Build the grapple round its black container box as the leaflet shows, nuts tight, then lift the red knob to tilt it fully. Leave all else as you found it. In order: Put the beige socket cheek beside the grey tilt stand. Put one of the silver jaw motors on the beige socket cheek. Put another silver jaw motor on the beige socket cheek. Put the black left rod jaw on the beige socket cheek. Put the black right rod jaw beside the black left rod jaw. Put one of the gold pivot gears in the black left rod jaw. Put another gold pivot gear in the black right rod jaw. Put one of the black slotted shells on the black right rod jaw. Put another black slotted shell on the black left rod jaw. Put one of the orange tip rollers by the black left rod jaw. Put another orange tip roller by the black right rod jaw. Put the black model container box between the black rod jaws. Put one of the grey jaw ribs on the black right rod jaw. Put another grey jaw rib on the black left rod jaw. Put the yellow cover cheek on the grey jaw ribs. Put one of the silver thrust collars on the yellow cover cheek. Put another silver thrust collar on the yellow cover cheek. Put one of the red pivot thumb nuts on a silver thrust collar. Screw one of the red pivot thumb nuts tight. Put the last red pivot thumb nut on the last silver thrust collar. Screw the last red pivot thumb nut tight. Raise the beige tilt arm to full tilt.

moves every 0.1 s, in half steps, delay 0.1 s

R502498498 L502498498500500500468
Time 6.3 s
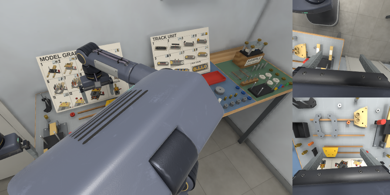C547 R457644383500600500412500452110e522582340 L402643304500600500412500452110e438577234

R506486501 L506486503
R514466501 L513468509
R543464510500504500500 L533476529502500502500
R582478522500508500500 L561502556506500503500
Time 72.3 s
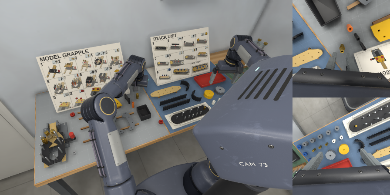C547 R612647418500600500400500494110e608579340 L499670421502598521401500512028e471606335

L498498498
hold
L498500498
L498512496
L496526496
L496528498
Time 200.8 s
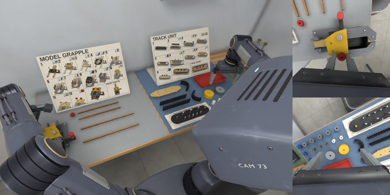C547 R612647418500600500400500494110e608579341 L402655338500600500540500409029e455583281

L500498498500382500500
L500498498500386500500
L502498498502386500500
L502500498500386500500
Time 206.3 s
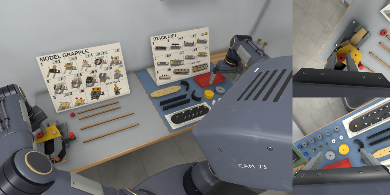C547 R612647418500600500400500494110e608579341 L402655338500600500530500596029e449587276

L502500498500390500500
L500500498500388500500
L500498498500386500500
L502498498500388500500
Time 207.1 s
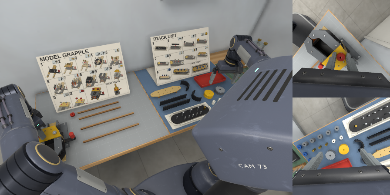C547 R612647418500600500400500494110e608579341 L402655338500600500401500515029e453585279

L502498498500386500500e502498502
L500500498500386500500
L500500498500386500500
L502498498500388500500
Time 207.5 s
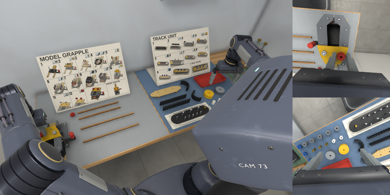C547 R612647418500600500400500494110e608579341 L402655338500600500418500443029e454584280

L502498498500386500500
L500500498500388500500
L500500498500386500500
L500498498500386500500
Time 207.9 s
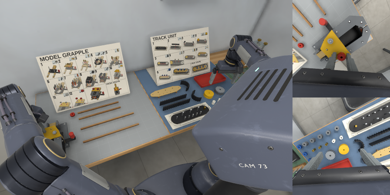C547 R612647418500600500400500494110e608579341 L402655338500600500500500400029e455583281

L500498498500384500500
L500498498500384500500
L502498498500386500500
L502498498500388500500
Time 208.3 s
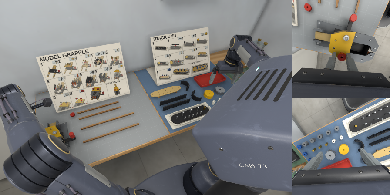C547 R612647418500600500400500494110e608579341 L402655338500600500569500428029e457583283

L500500498500384500500
L500500498500388500500
L500498498500388500500
L502498498500386500500
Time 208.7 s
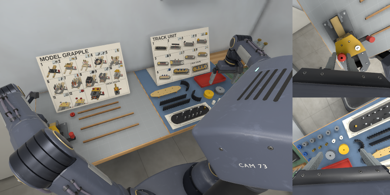C547 R612647418500600500400500494110e608579341 L402655338501600500599499517029e458582285

L502498500500406502471e502500502
L500500498500450502500
L498500496500484500500
hold
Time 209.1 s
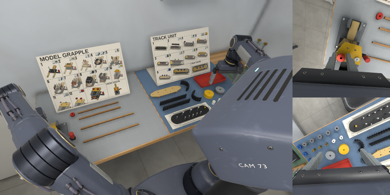C547 R612647418500600500400500494110e608579341 L402655338500600500582500558027e459582285

L500498498
hold
L500498498500518500500
L500498498500562500500
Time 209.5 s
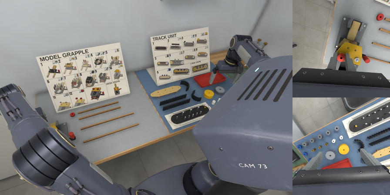C547 R612647418500600500400500494110e608579341 L402655338500600500583500556022e459582285

L500498498500600500500
L500498498502612500500
L498498498502612500500
L498498498500614500500
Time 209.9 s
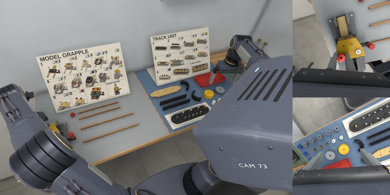C547 R612647418500600500400500494110e608579341 L403655338500600500597500476022e457583284

L498498498500616500500
L498498498500614500500
L496498498500614500500
L496498498500614500500
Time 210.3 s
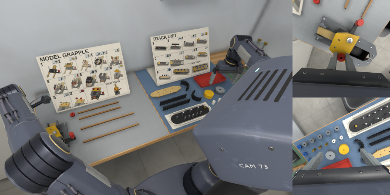C547 R612647418500600500400500494110e608579341 L403655338500600500553500415022e456583282

L496498500500612500500
L496498500502614500500
L496498500502614500500
L496498500502612500500
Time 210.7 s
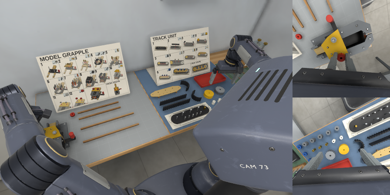C547 R612647418500600500400500494110e608579341 L403656337501600500470500405022e455584281

L496498502502614500500
L496498502502616500500
L498498502502612500500
L498498502502612500500
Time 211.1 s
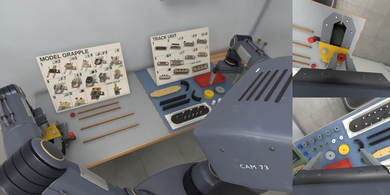C547 R612647418500600500400500494110e608579341 L403656337500600499407500462022e453584280

L498498502502612500500
L498498502502614500500
L498498502502616498500
L500498502502614498500e487508489
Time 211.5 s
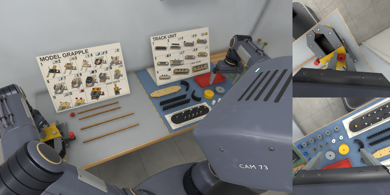C547 R612647418500600500400500494110e608579341 L402656337500600499411500546022e452585278

L500498502502612500500
L500498502502614500500
L500498502502614498500
L500498500502612498500
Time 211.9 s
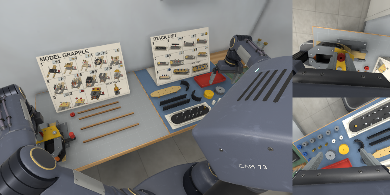C547 R612647418500600500400500494110e608579341 L402656338500600499489501599022e450587276

L500498500502612500500
L500498500502612500500
L500498500502598500500
L500498500502554500500
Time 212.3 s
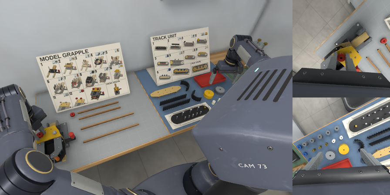C547 R612647418500600500400500494110e608579341 L402656338500600499565500576022e448587275

hold
hold
L500498498502498500510
L500498498502498500507
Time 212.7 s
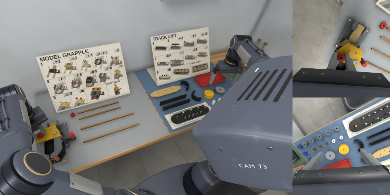C547 R612647418500600500400500494110e608579341 L402656338500600500569500572022e448587275

hold
hold
L502498498500498500500
L502498498500462500500
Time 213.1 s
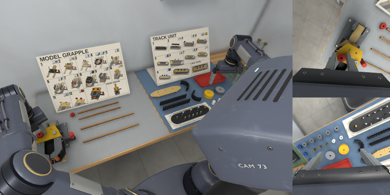C547 R612647418500600500400500494110e608579341 L402656338500600500565500576029e448587275

L500498500500416500500
L500498500500394500500
L502500498500386500500
L502500498500386500500
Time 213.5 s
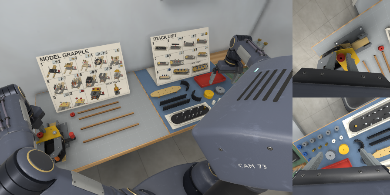C547 R612647418500600500400500494110e608579341 L402656338500600500501500600029e450586276

L502498498500388500500
L500498498500386500500
L500498498500386500500
L500498498500386500500
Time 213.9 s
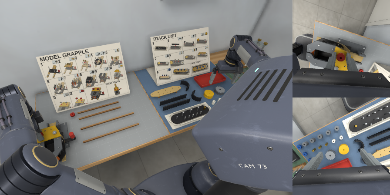C547 R612647418500600500400500494110e608579341 L402656338500600500419500558029e451585278

L502498498500388500500
L502498498500384500500
L502498498500388500500
L500498498500386500500
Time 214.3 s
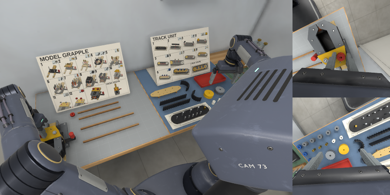C547 R612647418500600500400500494110e608579341 L402655338500600500403500475029e453584279

L500500498500388500500
L500500498500388500500e500500504
L502498498500388500500
L500498498500386500500
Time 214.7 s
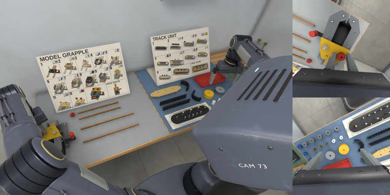C547 R612647418500600500400500494110e608579341 L402656338500600500447500415029e454584280

L502498500500388500500
L500500498500388500500
L500500498500386500500
L500498498500386500500
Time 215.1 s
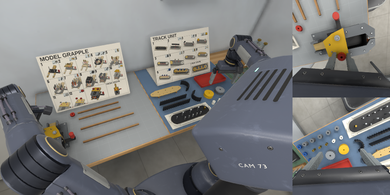C547 R612647418500600500400500494110e608579341 L402656338500600500529500404029e456583282

L502498498500386500500
L502498498500386500500
L500498498500386500500
L500498498500388500500
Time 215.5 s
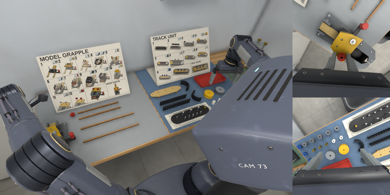C547 R612647418500600500400500494110e608579341 L402655338500600500592499461029e457583284

L502500500500392502471
L502500500500426502500
L500498498
L500498496500496500500
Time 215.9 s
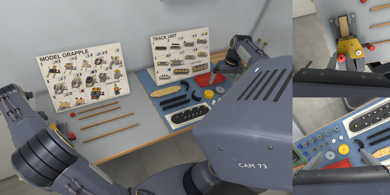C547 R612647418500600500400500494110e608579341 L403656338500600500599500514022e458582285

L498498496500502500500
L498498498502538500500
L498498498502584500500
L498498498500608500500
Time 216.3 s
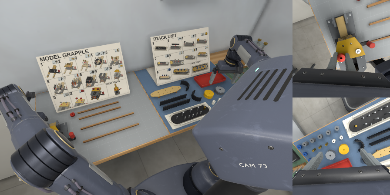C547 R612647418500600500400500494110e608579341 L403656338500600500599500484022e458582284

L498498498500614500500
L498498498500614500500
L496498498500614500500
L496498498500614500500
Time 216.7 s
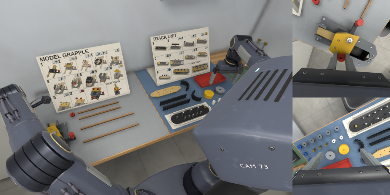C547 R612647418500600500400500494110e608579341 L403656338500600500543500410022e457583283

L496498498502614500500
L496498500502612500500e487506489
L496498500502614502500
L496498500502614502500
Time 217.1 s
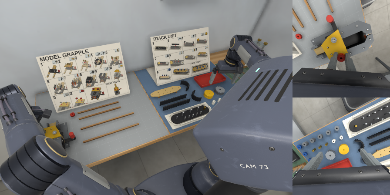C547 R612647418500600500400500494110e608579341 L403656337501600500470500404022e455584281

L496498502502614502500
L496498502502614500500
L496498502502616500500
L496498502502616502500
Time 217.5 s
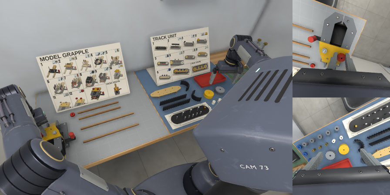C547 R612647418500600500400500494110e608579341 L403656337501600499405500470022e453585279

L498498502502612502500
L498498502502614500500
L498498502502616500500
L498498502502616500500
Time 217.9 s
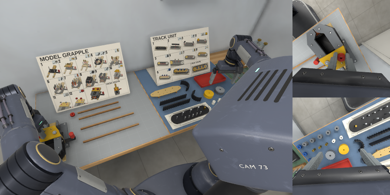C547 R612647418500600500400500494110e608579341 L402656337500600499409501542022e452585278

L500498502502616500500
L500498500502616500500
L498498500502616500500
L498498500502616500500
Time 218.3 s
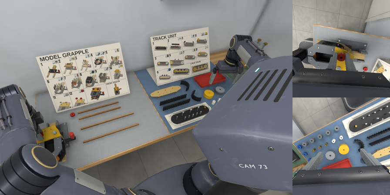C547 R612647418500600500400500494110e608579341 L402656337500600499483501599023e450586277

L500498500502616500500
L502498500502614500500
L502498500500610500500e487508491
L500498498500576500500
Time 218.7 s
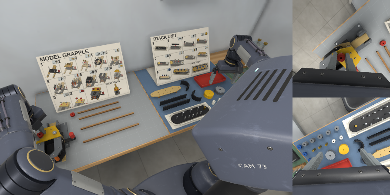C547 R612647418500600500400500494110e608579341 L402656338500600499554500584023e448587275

L500498498502532500500
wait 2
L502498498500502500510
L502498498500502500507
hold
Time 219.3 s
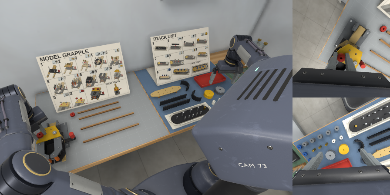C547 R612647418500600500400500494110e608579341 L402656338500600500565500576022e448587275

hold
hold
hold
L500498498
L500480498
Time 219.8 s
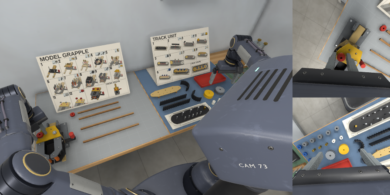C547 R612647418500600500400500494110e608579341 L402656338500600500565500576029e448587275

L500456500500498500508
L508448523500480500500
L513456552500456500500
L518482578500436500500
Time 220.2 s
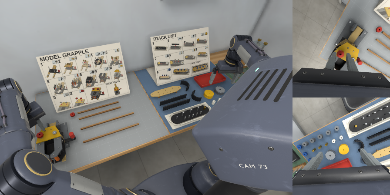C547 R612647418500600500400500494110e608579341 L403647341500600500557500582037e448588278

L523510595500422500500
L526538599500416500500
L525556595500418500500
L525570593500420500500
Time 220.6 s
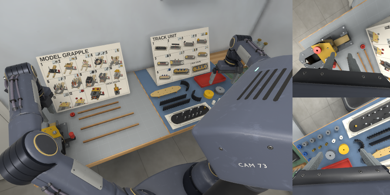C547 R612647418500600500400500494110e608579341 L408653365500600500494500600037e444594295

L523576591500424500500
L518574578502430500500
L516566564502438500500
L512558541500460500500
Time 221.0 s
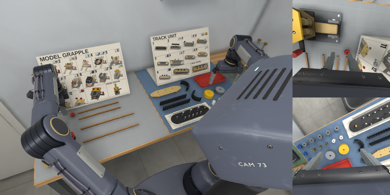C547 R612647418500600500400500494110e608579340 L412668381501600500448500586037e444603311

L506552521500484502500
L501532506
L500510498
hold
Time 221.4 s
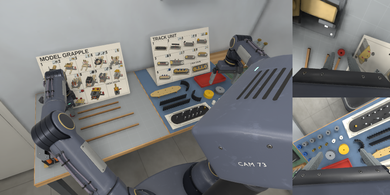C547 R612647418500600500400500494110e608579340 L414677386500600500438500578037e443606314

L500498498
hold
L502510498
L500522496
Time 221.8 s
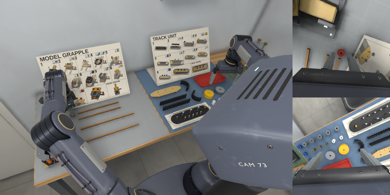C547 R612647418500600500400500494110e608579340 L414678386500600500438500578037e443606314

L498528496
L500524498502500500463
L500514498
L500502498500500500500
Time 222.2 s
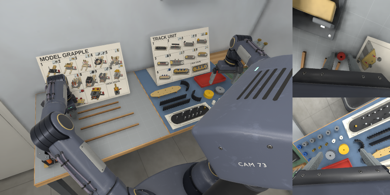C547 R612647418500600500400500494110e608579340 L413683386500600500438500578033e442607314

L500498498
hold
hold
hold
L501478494
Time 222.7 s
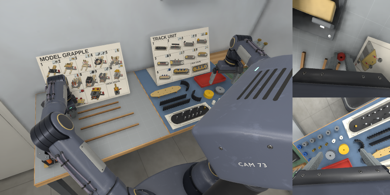C547 R612647418500600500400500494110e608579340 L413683385500600500438500578022e442607314

L501454490500498500500
L503438474500478500500
L502436456500450500500
L502428438500430500500
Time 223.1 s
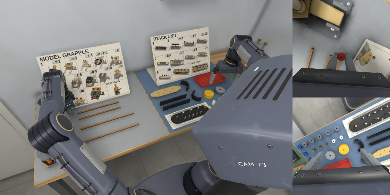C547 R612647418500600500400500494110e608579340 L414670379499600500420499560022e445600309

L504420422500418498500
L502420416500414498500
L502426418498414498500
L502436420498416498500
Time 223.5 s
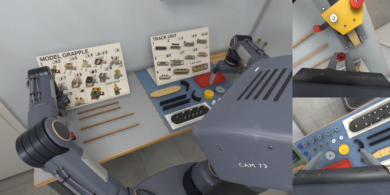C547 R612647418500600500400500494110e608579340 L414653361500600501400500499022e452588294

L502448420498416500500
L504466424500416500500
L503486432500418500500
L501512450500444500500
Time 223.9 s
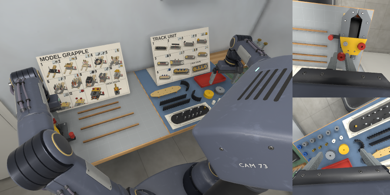C547 R612647418500600500400500494110e608579341 L415647347500600501416500446022e458582281

L501532470498478500500
L499528488
L500510496
hold
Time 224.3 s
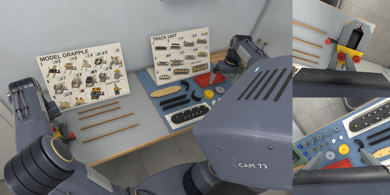C547 R612647418500600500400500494110e608579341 L415652343500600500422500438022e459581280

hold
L500502498
L500506496
L500510496
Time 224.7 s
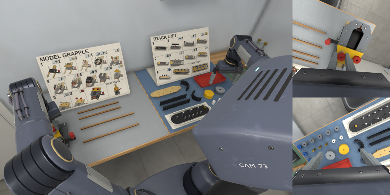C547 R612647418500600500400500494110e608579341 L415653343500600500422500438022e459581279

L500510496
L500506498
hold
hold
L500502498500548500500
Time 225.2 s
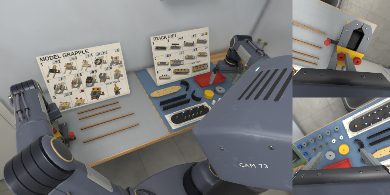C547 R612647418500600500400500494110e608579341 L415654343500600500422500438022e459581280

L500502498500596500500
L500502498500614500500
L500502498500616500500
L502502498500616500500
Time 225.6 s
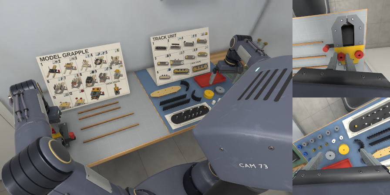C547 R612647418500600500400500494110e608579341 L414654343500600500401500511022e458582279

L502502498500614500500
L502502498500614500500
L502502498502614500500
L502502498502616500500e489506491
